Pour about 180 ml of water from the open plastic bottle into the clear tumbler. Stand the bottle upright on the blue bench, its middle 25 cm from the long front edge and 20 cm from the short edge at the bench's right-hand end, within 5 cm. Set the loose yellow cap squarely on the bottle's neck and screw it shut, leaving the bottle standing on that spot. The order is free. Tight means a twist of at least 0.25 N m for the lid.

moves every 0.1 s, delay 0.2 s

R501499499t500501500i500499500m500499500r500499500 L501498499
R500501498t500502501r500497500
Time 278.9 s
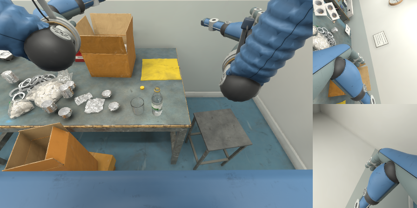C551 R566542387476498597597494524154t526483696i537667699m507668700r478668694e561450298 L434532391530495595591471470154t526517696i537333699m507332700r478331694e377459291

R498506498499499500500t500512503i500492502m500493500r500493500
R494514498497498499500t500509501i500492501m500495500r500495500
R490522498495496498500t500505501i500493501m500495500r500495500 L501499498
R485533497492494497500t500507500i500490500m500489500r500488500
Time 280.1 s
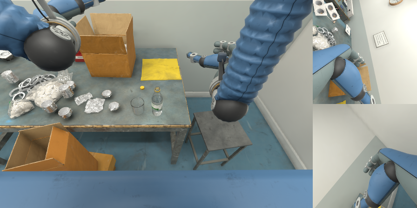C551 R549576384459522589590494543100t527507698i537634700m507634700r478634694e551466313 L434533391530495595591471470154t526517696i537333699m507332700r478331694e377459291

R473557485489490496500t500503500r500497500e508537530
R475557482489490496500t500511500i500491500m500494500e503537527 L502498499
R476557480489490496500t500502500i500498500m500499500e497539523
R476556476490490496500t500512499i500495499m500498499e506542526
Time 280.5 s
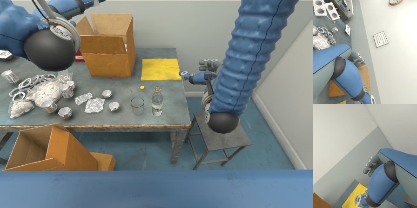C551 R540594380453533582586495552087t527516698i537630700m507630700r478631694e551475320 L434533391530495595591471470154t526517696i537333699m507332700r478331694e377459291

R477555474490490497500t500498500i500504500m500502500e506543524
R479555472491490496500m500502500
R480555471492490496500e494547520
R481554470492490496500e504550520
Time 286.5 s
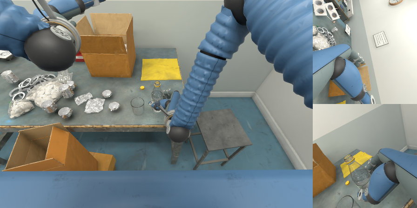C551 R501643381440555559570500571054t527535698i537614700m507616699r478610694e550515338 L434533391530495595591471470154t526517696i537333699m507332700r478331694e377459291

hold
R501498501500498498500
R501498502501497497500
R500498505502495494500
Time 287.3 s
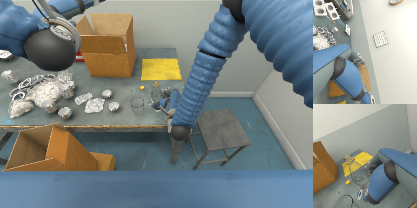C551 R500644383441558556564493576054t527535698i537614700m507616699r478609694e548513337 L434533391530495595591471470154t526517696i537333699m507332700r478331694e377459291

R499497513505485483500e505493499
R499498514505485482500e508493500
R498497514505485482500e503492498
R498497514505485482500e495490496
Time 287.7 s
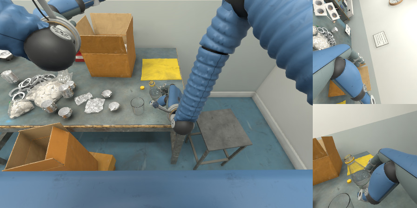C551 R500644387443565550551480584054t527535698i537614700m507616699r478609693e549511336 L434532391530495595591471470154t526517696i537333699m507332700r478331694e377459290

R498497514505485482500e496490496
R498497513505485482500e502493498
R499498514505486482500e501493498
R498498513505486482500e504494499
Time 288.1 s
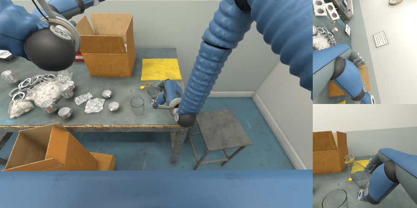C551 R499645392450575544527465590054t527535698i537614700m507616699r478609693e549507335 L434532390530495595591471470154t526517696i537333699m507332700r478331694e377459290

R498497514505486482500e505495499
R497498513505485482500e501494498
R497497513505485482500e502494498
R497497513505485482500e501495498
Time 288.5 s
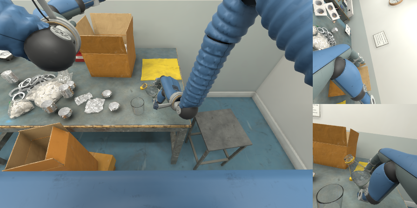C551 R498646397459582541504457590054t527535698i537614699m507616699r478609693e550504334 L434533390530495595591471470154t526517696i537333699m507332700r478331694e377459290

R498498513506486482500e499496498
R498499511506487482500e498499499
R498501509507489483500e499504501
R498502505509493484500e497508502
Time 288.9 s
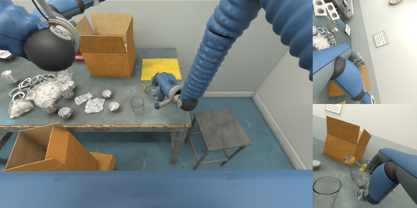C551 R497646401470587539480454586054t528535698i537614699m507616699r478609693e550501333 L434532390530495595591471470154t526517696i537333699m507332700r478331694e377459290

R499504502510496485500e496515504
R499506498510499486500t500523495e496519505
R499506497510500488500e498520506
R499505497508500491500e503521507
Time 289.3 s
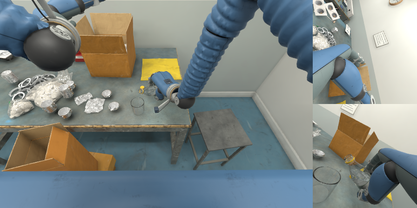C551 R497648403481587545467451581054t528535698i537614699m507616699r478609693e549502333 L434533390530495595591471470154t526517696i537333699m507332700r478331694e377459290

R500503498506500493500e504516506
hold
Rt501524495i500486497m500491498r500498500
hold
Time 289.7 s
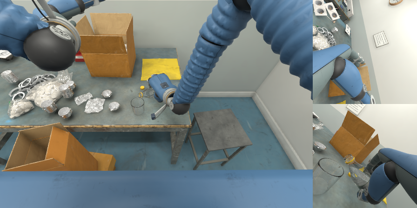C551 R498650403491584553461448576054t528535698i537614699m507616699r478609693e549508335 L434533390530495595591471470154t526517696i537333699m507332700r478331694e377459290

R501498499500499500500
Rr500497499
hold
hold
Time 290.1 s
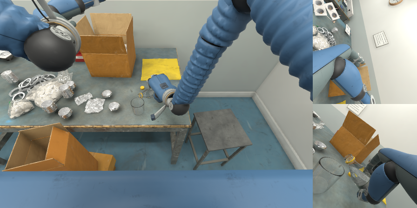C551 R497650403491584553461448576054t528535698i537613699m507615700r478608694e549508335 L434533390530495595591471470154t526517696i537333699m507332700r478331694e377459290

R501497498
hold
hold
R501498499501501499500
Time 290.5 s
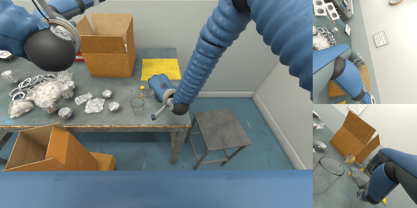C551 R498650403491584553461448576054t528534698i537613699m507615700r478607693e549508335 L434533390530495595591471470154t526517696i537333699m507332700r478331694e377459290

R501499499502501497500
R502499500504502495500e492508500
R502498500505502493500e495510501
R502495500506502492500e501511503
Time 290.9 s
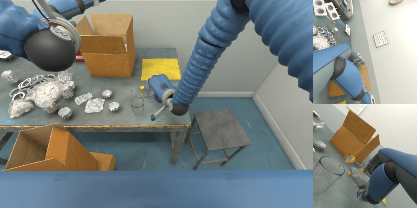C551 R498651403493584554460448576054t528534698i537613699m507615700r478607693e548508335 L434533390530495595591471470154t526517696i537333699m507332700r478331694e377459290

R502493499507502491500e505511504
R502490499507501491500e503509503
R501490499507500491500e503510503
R501491499506500492500e501508502
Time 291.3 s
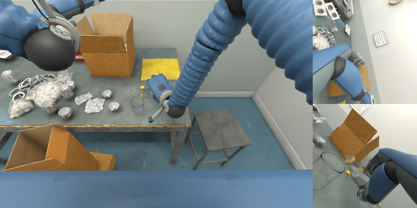C551 R499649404502580560458447573054t528534698i537613699m507615700r478607693e548510336 L434532390530495595591471470154t526517696i537333699m507332700r478331694e377459290

R500493498505500494500e504509503
R500494498504500495500e505509503
R500495498503500497500e509509504
R501495499502500498500
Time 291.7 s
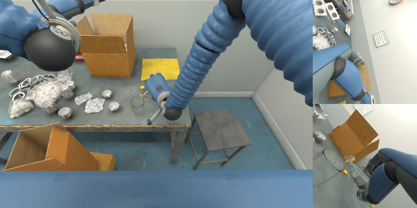C551 R499647404510575565453446570054t528534698i537613699m507615700r478607693e549513337 L434533390530495595591471470154t526517696i537333699m507332700r478331694e377459290

R501495499502500498500
hold
R500496498501499499500
R501496498501499499500
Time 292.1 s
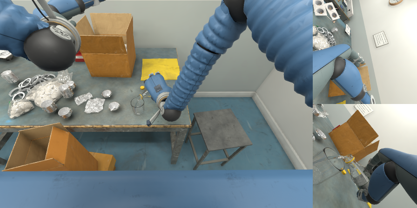C551 R499646404511574567452446568054t528534698i537613699m507615700r478607693e550514337 L434532390530495595591471470154t526517696i537333699m507332700r478331694e377459290

R501496499501500499500
R501496499501500499500
R501496499501500499500
R501496499501500499500
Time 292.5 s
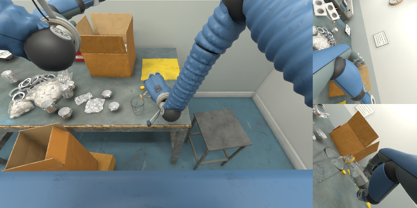C551 R499646404512573567450446568054t528534698i537613699m507615700r478607693e549513337 L434533390530495595591471470154t526517696i537333699m507332700r478331694e377459290

R501496498501500499500
R501496498501500499500
R500497498501500499500
R500497499
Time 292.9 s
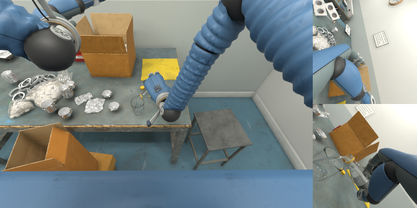C551 R499645404513572568450445567054t528534698i537613699m507615700r478607693e548513337 L434533390530495595591471470154t526517696i537333699m507332700r478331694e377459290

R500497499501500499500
hold
R501496498501500499500
hold
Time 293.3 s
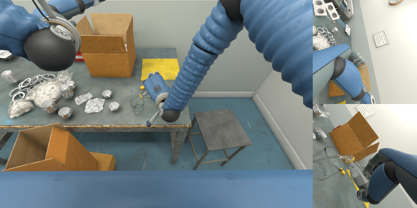C551 R499645404514571569449445567054t528534698i537613699m507615700r478607693e547513336 L434533390530495595591471470154t526517696i537333699m507332700r478331694e377459290

R500496498501500499500
hold
R500496499
hold
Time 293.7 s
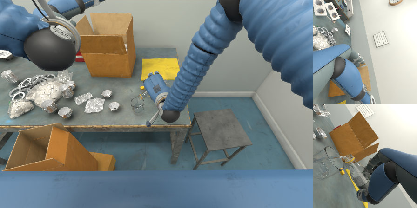C551 R499644404514571569449445566054t528534698i537613699m507615700r478607693e547513336 L434532390530495595591471470154t526517696i537333699m507332700r478331694e377459290

R501497499
hold
hold
hold
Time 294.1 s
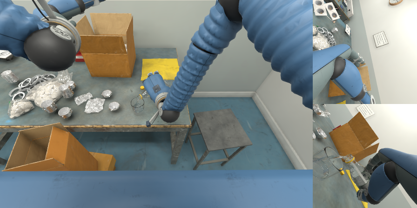C551 R499644404515570570448445566054t528534698i537613699m507615700r478607693e547513336 L434533390530495595591471470154t526517696i537333699m507332700r478331694e377459290

hold
R501498499501500499500e503506502
Re509509504
R501498499501500499500e513510505
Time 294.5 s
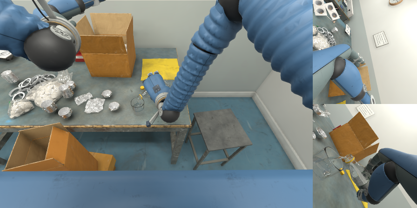C551 R499644404515570570448445566054t528534698i537613699m507615700r478607693e547513336 L434533390530495595591471470154t526517696i537333699m507332700r478331694e377459290

R501497499501500499500e514510505
hold
R501497498
R500497498501500499500
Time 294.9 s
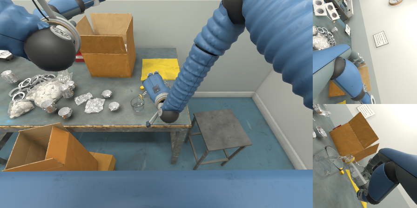C551 R499644404516569570448445565054t528534698i537613699m507615700r478607693e550515337 L434533390530495595591471470154t526517696i537333699m507332700r478331694e377459290

hold
R500496498
hold
R501496499500500499500
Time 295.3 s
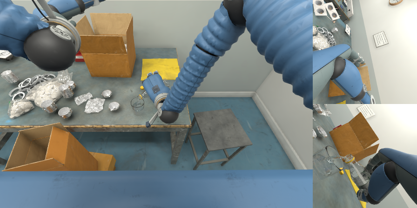C551 R499644404517568571447446565054t528534698i537613699m507615700r478607693e550515338 L434532390530495595591471470154t526517696i537333699m507332700r478331694e377459290

hold
R501500499499500502500
R502503499497500505500
R503507500495500508500
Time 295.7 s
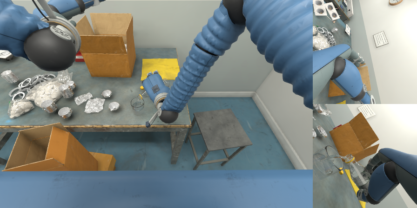C551 R499643404517569571447446565054t528534698i537613699m507615700r478607693e550515337 L434532390530495595591471470154t526517696i537333699m507332700r478331694e377459290

R504509501493500510500
R504509501491500512500
R503509500490500513500
R502508500490500513500
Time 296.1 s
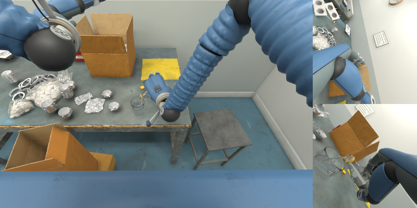C551 R499646404512573567451446568054t528534698i537613699m507615700r478607693e554516338 L434533390530495595591471470154t526517696i537333699m507332700r478331694e377459290

R501507499490499513500
R501503499492500511500
R502499499494500509500
R501497498496500506500
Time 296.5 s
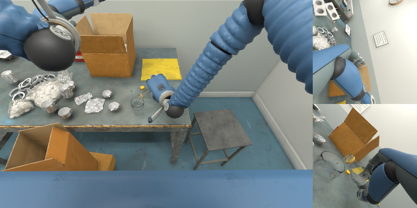C551 R499650404499582557460448575054t528534698i537613699m507615700r478607693e565516340 L434532390530495595591471470154t526517696i537333699m507332700r478331694e377459290

hold
hold
R501497499
hold
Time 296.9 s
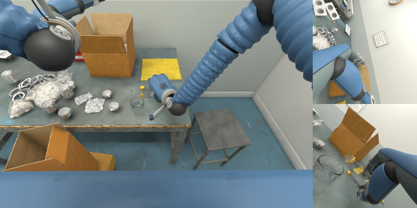C551 R498650404495584554462448577054t528534698i537613699m507615700r478607693e568516340 L434532390530495595591471470154t526517696i537333699m507332700r478331694e377459290

hold
hold
hold
hold
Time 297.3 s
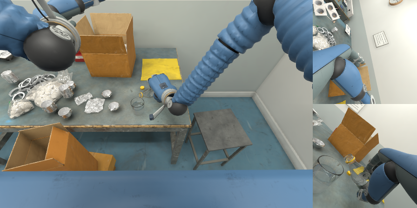C551 R498650404495584554462448577054t528534698i537613699m507615700r478607693e569516340 L434532390530495595591471470154t526517696i537333699m507332700r478331694e377459290

hold
Li499500500m500504500
Li496500500m500530496r500520502
Li493500499m501575472r500562490
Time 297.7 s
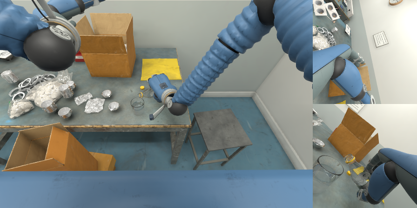C551 R498650404495584554462448577054t528534698i537613699m507615700r478607693e569516340 L434532390530495595591471470154t526517696i537333698m507333700r478331694e377459290

Li492500499m503585436r502595449
Li494499499m503555431r504575422
Lm502519455r503533435
Li499500500
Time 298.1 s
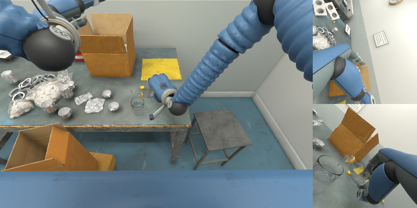C551 R498650404495584554462448577054t528534698i537613699m507615700r478607693e569516340 L434533390530495595591471470112t526517696i528333697m510427637r480431642e377459290

Lm500501495r501501490
Rt500525495i499485497 Lt500499501i500502501r500499494
R501497499500500501500t500529494i499483497m500491498 Lt500490502i500510503
R501496499498500502500t501530493 Lt500487501i500511502
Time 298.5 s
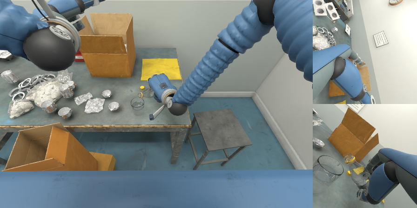C551 R498650404495584554462448577054t528534698i537613699m507615700r478607693e569516340 L434532390530495595591471470110t527518696i527333697m510430620r482437610e377459290

R502494499496500505500m501490497 Lt500487501i500512501
R502492500494500508500 L501498498500500501500
R503489501492500512500 Li500503498
R503488502490501516500 Li499507499
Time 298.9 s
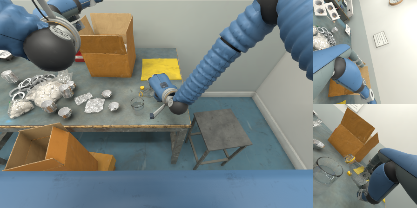C551 R498650404493585552464449578053t528535698i536613700m507615700r478607693e570515340 L434532390530495595591471470088t526504698i527350702m510430620r482436607e377459290

R505489505490504519500 Lt499496498i499510499
R506491506490507520500 Lt500490500i500511500
R507494508492509521500e541522499 Lt500488500i500512500
R506495510493511521500e538526499 Lt500499500i500495500
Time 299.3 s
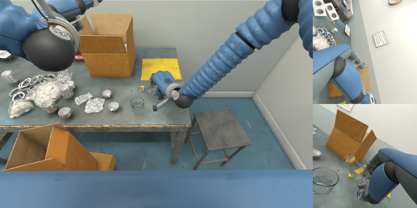C551 R498647404479588543474453584053t528535698i536613700m507615700r478607693e581514339 L434532390530496595591472470077t526498698i526359700m510430620r482436607e377459290

R506496511494512521500 L502502501500501501500t500511500i500482500
R506497511494513520500 L503508503500503502500i500482501
R507497510494513520500 L504515506499506504500t500503500i500496500
R507497510494513520500 L505521508498508506500t500504500i500498500
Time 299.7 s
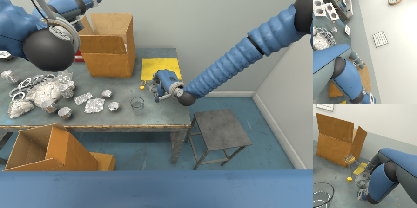C551 R499646408464585538495457590053t528535698i536613700m507615700r478607693e593520339 L434533391531496595591472469083t526499698i526351700m510430620r482436607e377459290

R507497510494513520500 L506528511497511509500t500509500i500492499
R506498510494513520500 L507535515497514512500t500505500i500494500
R506498510494513520500 L508542518496516514500
R505498510495513520500 L508547520495518515500t500500499i500501500
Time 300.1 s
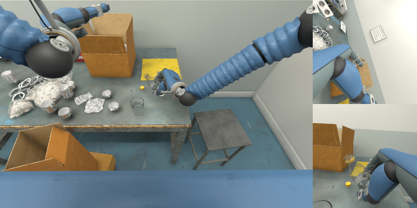C551 R500645411451578538518466592053t528535698i536613700m507615700r478607693e601528338 L436541394540500592590478461096t526508698i526342700m510430620r482436607e376461293

R505498510495513520500 L508549521495518516500t500497499i500503499
R506498510495513520500 L509550521494518517500t500496500i500504500
R505498509494513520500 L509550521494518517500t500494500
R506498508494513519500 L510549521494518517500t500494500i500506500
